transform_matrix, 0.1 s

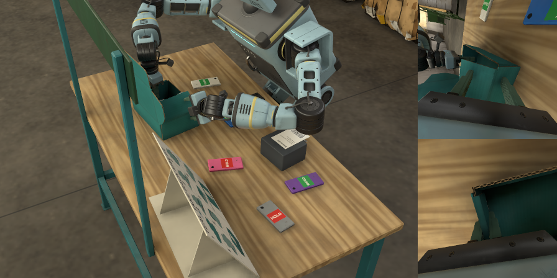R 531 -122 31, -7 -1 -100, -2 100 -1, 9. L 498 116 94, 1 -84 -54, -1 54 -84, 62. Base. Camera 1188 1410 1172, -39 -66 -64, -85 53 -3
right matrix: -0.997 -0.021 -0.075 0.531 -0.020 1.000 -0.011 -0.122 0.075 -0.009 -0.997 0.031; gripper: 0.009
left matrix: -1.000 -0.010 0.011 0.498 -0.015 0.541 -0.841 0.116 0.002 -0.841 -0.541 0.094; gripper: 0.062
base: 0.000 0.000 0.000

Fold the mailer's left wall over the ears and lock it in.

right matrix: -0.997 -0.020 -0.076 0.531 -0.019 1.000 -0.014 -0.121 0.076 -0.012 -0.997 0.031; gripper: 0.000
left matrix: -1.000 -0.010 0.011 0.498 -0.015 0.542 -0.840 0.115 0.002 -0.840 -0.542 0.094
